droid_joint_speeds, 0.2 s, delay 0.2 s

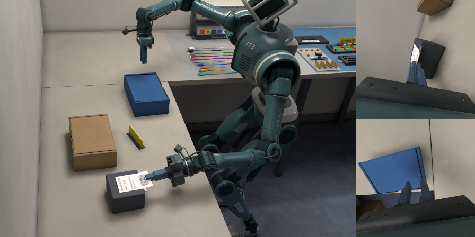R joints 106 34 -102 80 -71 85 -141, 535 -164 160, -1 14 -99, 9 -99 -14, 23. L joints 12 37 14 83 -125 25 68, 602 537 81, 98 11 -16, -16 -2 -99, 0. Torso joints 339. Base. Camera 792 1583 1105, -20 -79 -58, -98 19 8

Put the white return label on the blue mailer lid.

[0.00, -0.01, 0.00, 0.00, 0.00, 0.00, 0.00, 0.79, 0.16, 0.11, -0.04, 0.05, -0.16, 0.18, 0.26, 1.00, 0.003, 0.000, 0.000, 0.00]
